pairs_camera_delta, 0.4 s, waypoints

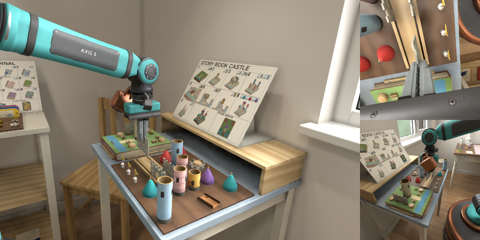R -128 58 817, -4 96 29, -83 13 -54, 3. Camera 415, 4 -96 -29

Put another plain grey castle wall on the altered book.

position x=+9 y=-96 z=+48 rotation rx=-0.2 ry=-0.1 rz=+0.1 grip=+2
